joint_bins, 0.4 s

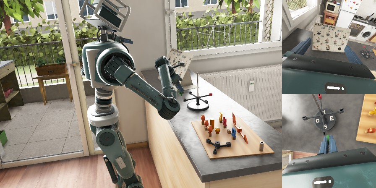R joints 44 30 -50 132 -147 108 57, 420 -101 148, 53 9 -84, 17 -99 0, 6. L joints -41 45 96 118 104 -73 159, 275 555 371, 95 -7 -29, -7 -100 -1, 110. Torso joints 482. Base. Camera -75 -1347 612, 19 92 -33, 97 -23 -9

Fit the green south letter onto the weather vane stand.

139 129 105 120 125 118 148 0 128 128 128 128 128 128 128 255 128 128 128 128
